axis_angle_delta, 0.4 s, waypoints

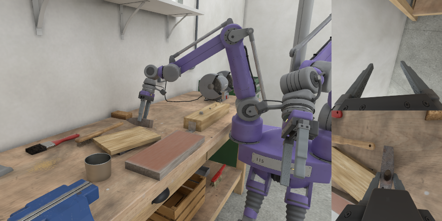R 222 -618 51, 33 -3 -94, -94 -11 -32, 36. L 559 61 135, 68 8 -73, -69 -26 -67, 80. Camera 1052 70 389, -81 -53 -26, -55 83 1

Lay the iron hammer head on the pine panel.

right position: 0.2 0.3 3.6; rotation: -0.20 -0.98 0.08 0.6; gripper: 2.6
left position: 0.0 0.1 0.0; rotation: -0.97 -0.21 -0.09 0.1
